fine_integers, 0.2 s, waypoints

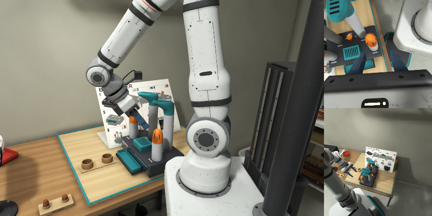R 250 -162 251, -55 -21 -81, -35 94 0, 56. Base. Camera 228 565 574, -6 -94 -35, -100 5 3
24956,-16220,25063,4430,-24770,1479,5642,0,0,0

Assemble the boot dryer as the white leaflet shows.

27489,-13712,26960,4373,-24961,1344,9642,-1,-1,-4
